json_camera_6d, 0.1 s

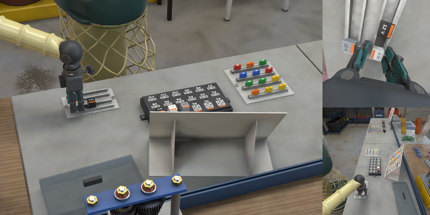R -318 -16 1970, -3 75 66, 31 63 -71, 43. Base. Camera 1336, 2 -75 -66
{"arm": {"position": [-0.318, -0.016, 1.970], "rotation": [0.949, -0.187, 0.253, 0.313, 0.635, -0.706], "gripper": 0.043}, "base": [0.000, 0.000, 0.000]}

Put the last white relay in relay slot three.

{"arm": {"position": [-0.317, -0.016, 1.971], "rotation": [0.949, -0.187, 0.253, 0.313, 0.635, -0.706], "gripper": 0.003}, "base": [0.000, 0.000, 0.000]}
